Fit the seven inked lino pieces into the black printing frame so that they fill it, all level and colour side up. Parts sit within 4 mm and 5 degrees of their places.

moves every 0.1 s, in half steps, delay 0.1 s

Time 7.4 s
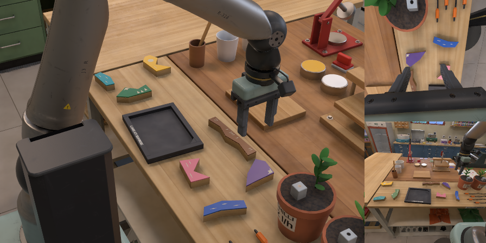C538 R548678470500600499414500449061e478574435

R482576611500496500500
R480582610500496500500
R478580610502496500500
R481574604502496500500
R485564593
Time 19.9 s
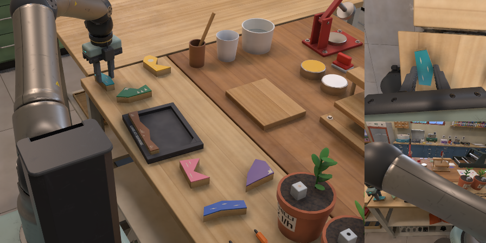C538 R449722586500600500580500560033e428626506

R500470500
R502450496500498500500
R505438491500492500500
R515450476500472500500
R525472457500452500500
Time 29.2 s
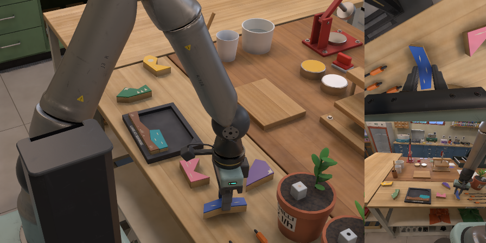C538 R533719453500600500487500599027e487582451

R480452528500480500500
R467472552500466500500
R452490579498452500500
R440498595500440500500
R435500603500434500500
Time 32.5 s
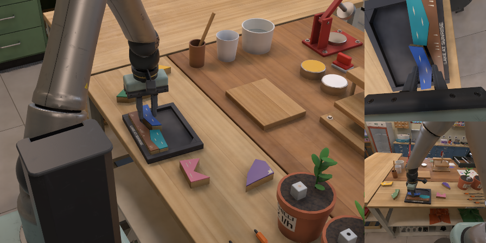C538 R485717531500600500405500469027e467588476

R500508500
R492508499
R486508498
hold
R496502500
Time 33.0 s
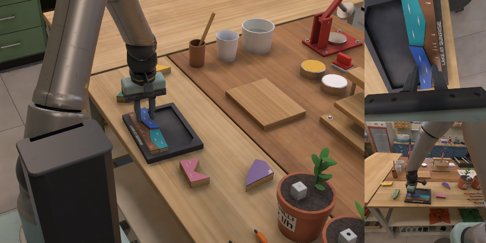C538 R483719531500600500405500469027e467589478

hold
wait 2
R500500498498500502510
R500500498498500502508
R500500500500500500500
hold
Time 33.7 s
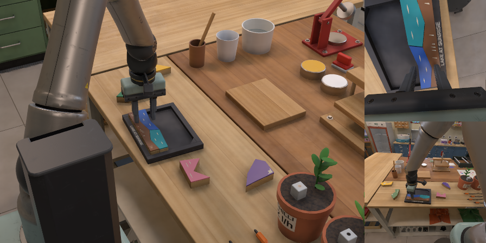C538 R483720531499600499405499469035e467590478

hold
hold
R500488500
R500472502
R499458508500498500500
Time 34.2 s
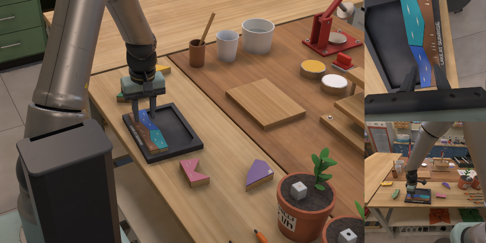C538 R483718531500600499405499469035e467589477

R494454519500496500540
R486466545500492500540
R477484570500488500540
R471500591500484500535
R465506603500482500500
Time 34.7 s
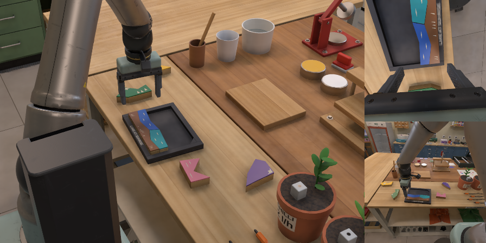C538 R479709543500600500408500462104e465588477

R468516601500484500500
R471522591502484500500
R480520566502488500500
R487512541502494500500
R494506519
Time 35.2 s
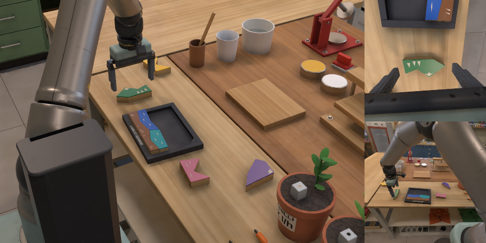C538 R472713567500600499414499449110e463602492

hold
hold
hold
R500518500500498500500
R500534500
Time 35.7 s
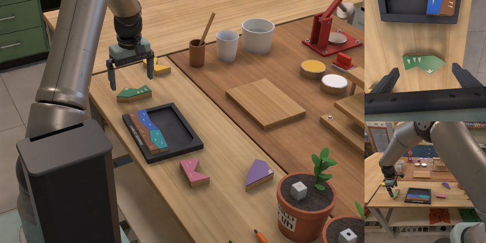C538 R471714568500600500414500449110e463604494

R500538500
R500532498
R500522500
R500512500
R500504500
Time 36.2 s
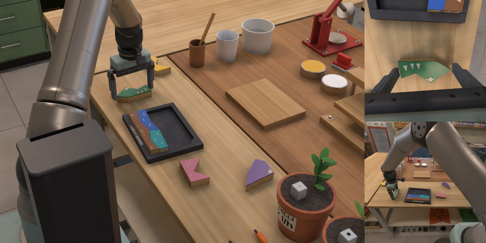C538 R471723568499600500415500448110e463608497

hold
R500500500500500500460
R500500500500500500460
R500500500500500500460
R500500502500500500490
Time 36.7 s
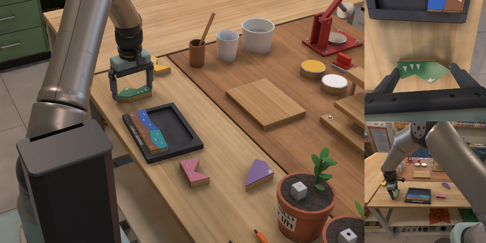C538 R471723568499600500415500448104e463609497

R500500500500500500490
R500500500500500498490
hold
hold
R500500500
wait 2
R500486500
R500470500
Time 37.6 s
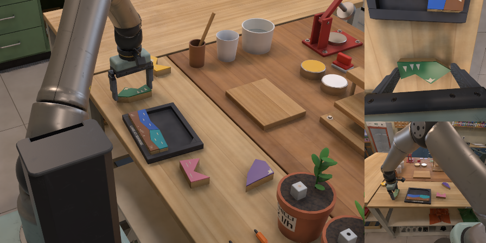C538 R471723568500600500415500448104e463608497

R500448496500502500500
R505438491500508502500
R517450474500526502500
R530472453500548500500
R541488430500568500500
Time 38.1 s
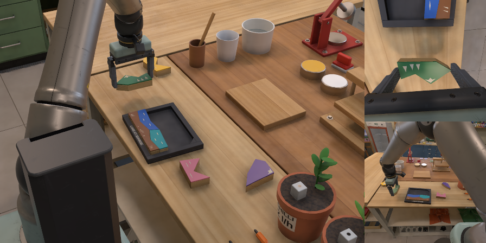C538 R473711565500600500410500457104e462601491

R549496413498582500500
R556500408498590500500
R556502406500592500500
R556504406500590500500
R556506408498590500500
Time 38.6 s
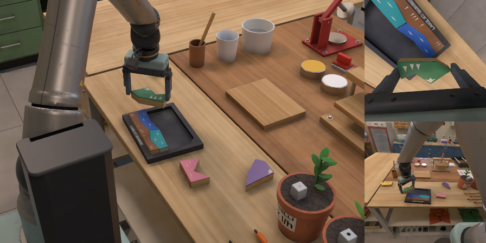C538 R486709542500600501406500534104e461590480

R551514414498586500500
R544522423500576500500
R533520444500554500500
R520514466498532500500
R510506485498516500500
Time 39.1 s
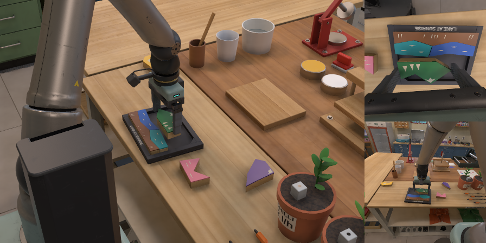C538 R499714520500600501454499589104e462586474

R502502496
hold
hold
hold
R500502500
R500506500
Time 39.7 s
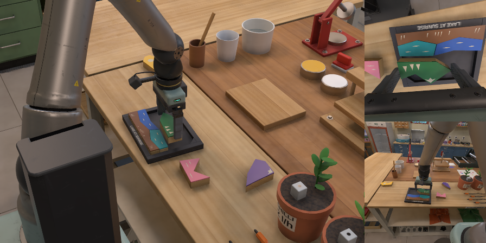C538 R500715518500600500460500592104e462586474

R500510500
R500512500
R500516500
R500522500
R498520498
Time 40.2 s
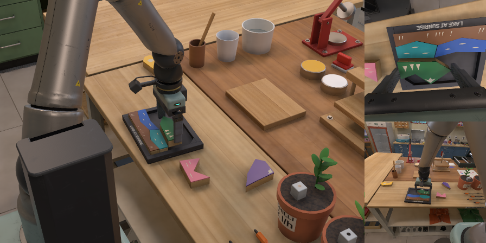C538 R500718518500600500460500592104e463588476

R499514496
R498508498
R498506498
hold
hold
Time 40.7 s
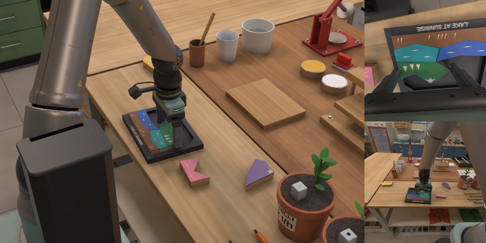C538 R500722517500600500460500592104e464589478

R500500500
hold
hold
R500500500500500500510
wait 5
R500486500
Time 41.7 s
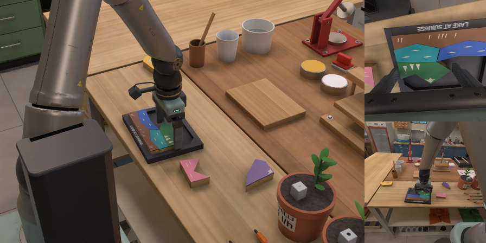C538 R500722517500600500460500592110e464589478

R500470500
R507450495500496500500
R519442490500492500470
R543454477500486500500
R567474462500478500500
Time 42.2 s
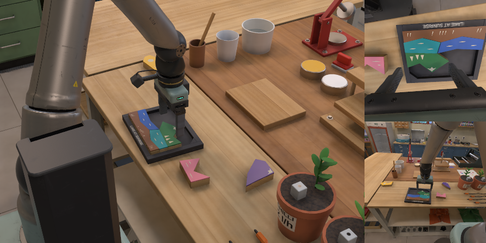C538 R503710515500600500456500590081e463584472

R589490448500470502500
R602498442500466500500
R606502438500464500500
R604500440500464500500
R606502438500464500500
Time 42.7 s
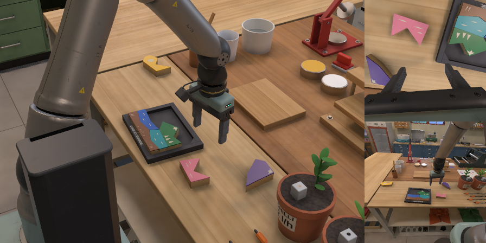C538 R529708500499600500431499572080e476584465

R604508440500464498500
R598516443500468498500
R587520450500470500500
R563518463500478500500
R537514478500488498500
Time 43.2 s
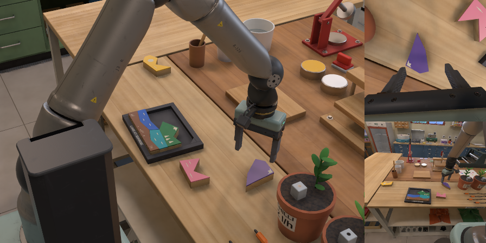C538 R556712484499600500412499547080e494590459

R517506490500494498500
hold
hold
hold
hold
R500518500
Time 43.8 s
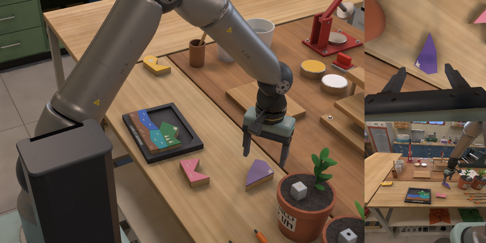C538 R559713482500600500410500543080e498592458

R500534502
R500538502
R500532500
R500522500
R500512500
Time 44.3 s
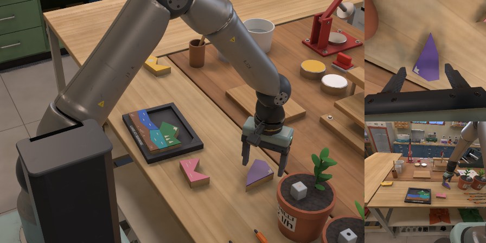C538 R559721482500600500410500543080e502595460

hold
hold
R500500500500500500460
R500500500500500500460
R500500500500500500460
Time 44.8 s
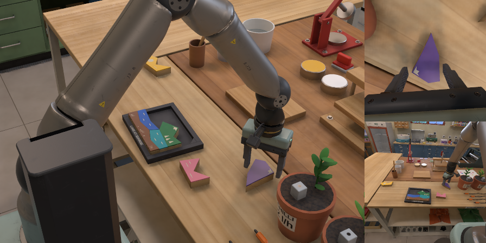C538 R559722482500600500410500543058e502596461

R500500500500500500490
R500500500500500500490
R500500500500500500490
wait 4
R500486500
R500468500
R496450501500498500500
R491438509500496500500
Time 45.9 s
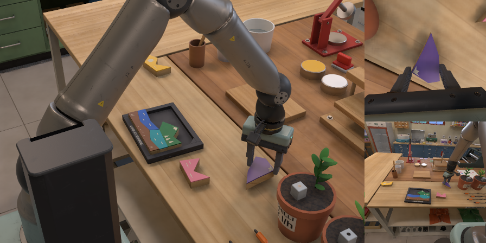C538 R559719482500600500410500543057e501594460

R475452523500492500500
R455472539500486500500
R433488556498478500500
R419496569500474500500
R412500576500472502500
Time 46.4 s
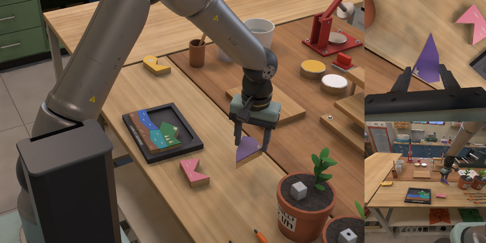C538 R549708491500600500405500533057e491588459

R412500576500472500500
R410500576500470500500
R410500576500470500500
R410500574500472500500
R410500576500472502500
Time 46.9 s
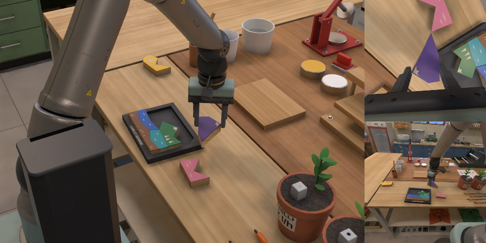C538 R524708512500600500400500505057e480586466

R410502576500472502500
R412508576502472500500
R417516570502472500500
R428520564500476500500
R446520546500484500500
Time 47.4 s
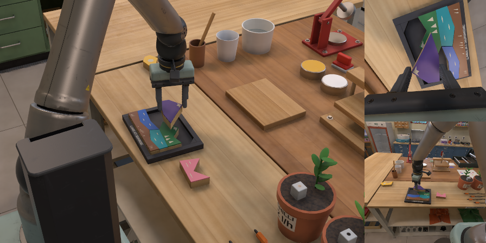C538 R500710534500600500402500478057e472589475

R466514528502490500500
R486506512
R498500502500498500500
hold
R500500500
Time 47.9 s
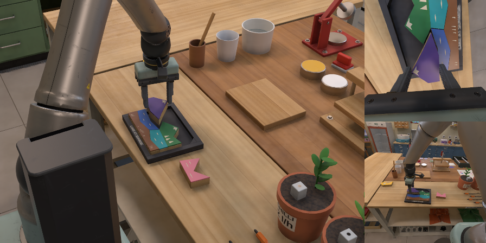C538 R492713541500600500405500469057e469592480

hold
hold
R500502500
R502506500500502502500
R500510500
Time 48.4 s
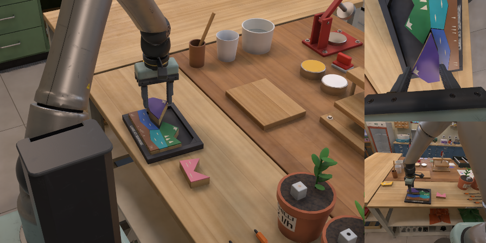C538 R492714541500600500405500469057e469592480

R500512498
R499512494
R501510490
R501508492
R500506496
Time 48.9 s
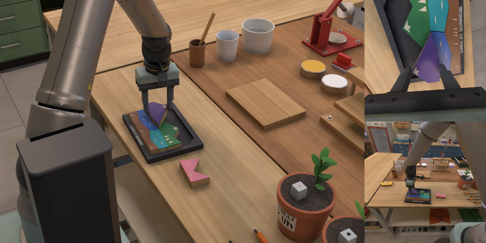C538 R492717539499600500405499470057e470593481

R500506498
R500508498
R498508500
R498508502
R500506502
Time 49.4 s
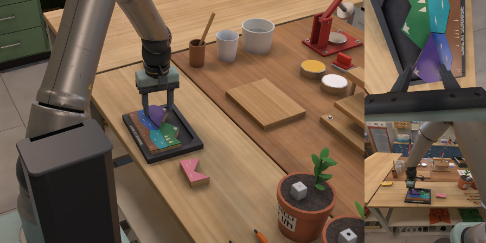C538 R492719539499600500405499470057e470593481

hold
R500500500
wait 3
R500500500500500500510
R500500500500500500508
hold
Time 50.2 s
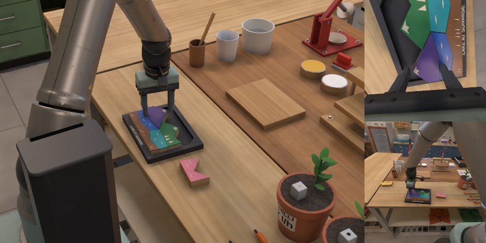C538 R492720539499600500405499470067e471594482

hold
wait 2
R500488500
R500474498
R503458492500494500500
R506452483498486500537
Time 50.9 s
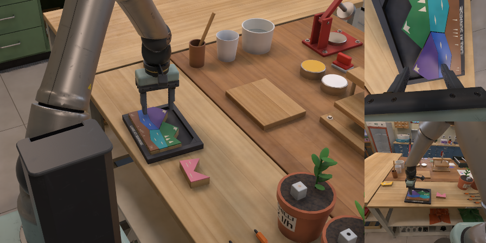C538 R492717539499600500405499470065e470593480

R515466458500470498500
R526486435500452500500
R535494416500438500500
R538498404500430500500
R537500398500426500500
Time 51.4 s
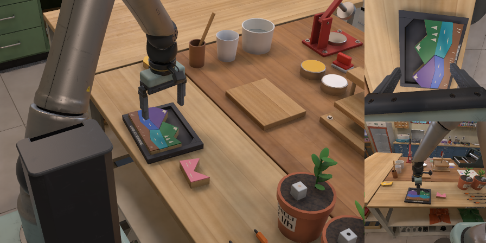C538 R497709525500600500422500438102e473585468

R539502398500424500500
R541502398500424500500
R540506400500426500500
R536514404500430500500
R531520415500438500500
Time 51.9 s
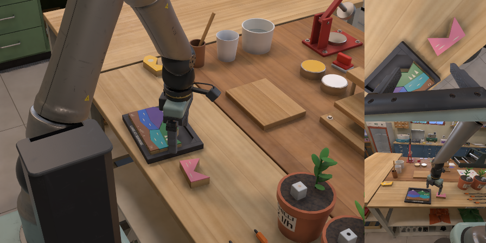C538 R508710496500600500483500401102e480579450

R524520438500454500500
R515514463498472500500
R506506485498488500500
R502502496
R500500500500500500500
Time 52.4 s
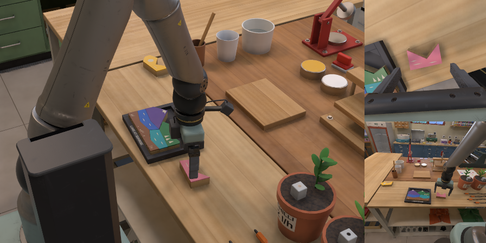C538 R513714482499600500520500402102e485579443

R500500500
hold
R500502500
R500516500
R500532500
R500536500
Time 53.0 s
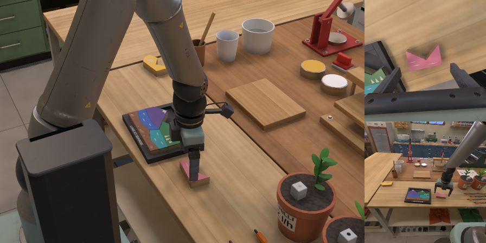C538 R513717481499600500520500402102e486579444

R500532500
R500522500
R500512500
hold
hold
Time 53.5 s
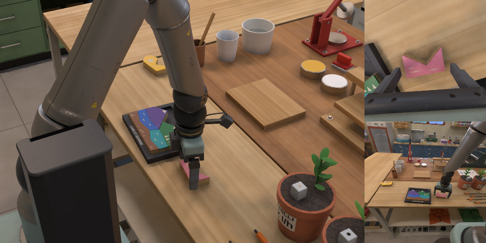C538 R513723481499600500520500402102e491583449

R500500500500500498460
R500500500500500500460
R500500500500500500460
R502500500500500500490
R500500500500500500490
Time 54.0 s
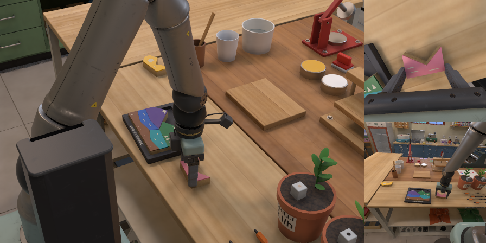C538 R513723481500600500520500402079e490583449

R500500500500500500490
hold
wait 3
R500486500
R500470500
R500450502500502500500
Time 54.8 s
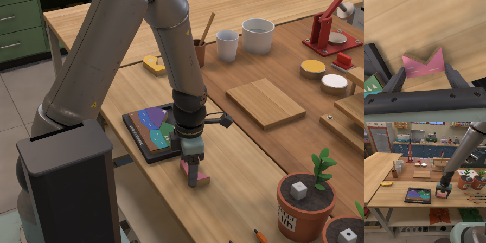C538 R513722481500600500520500402079e490582448

R499438506500508500500
R496452518500526500500
R494474532500546500500
R492490547500566502500e493504521
R489496557500582500500e496508534
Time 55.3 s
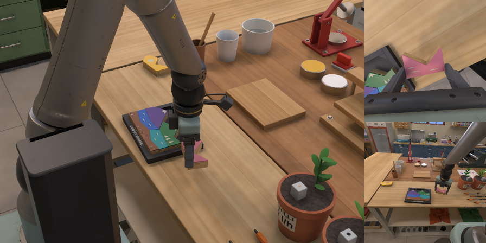C538 R512710485500600500500500400079e481577444

R488500561500588500500
R488500563500590500500
R490500561500590500500
R488500561500590500500
R488500563500590500500
